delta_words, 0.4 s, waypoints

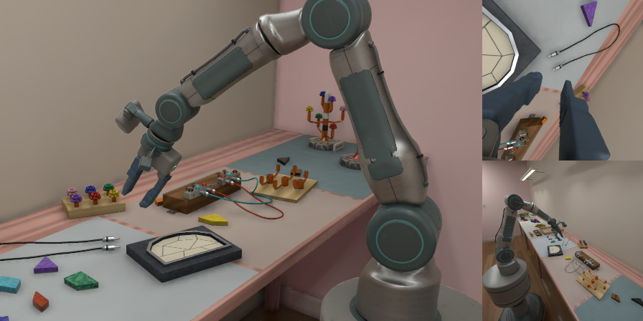R -238 460 1251, -47 85 25, -80 -52 29, 36. Base. Camera 604, 1 29 96, 100 -3 0

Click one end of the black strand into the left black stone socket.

R left 56 down 21 away 19 tipnear 13 cw 22 tipleft 8 B500500500
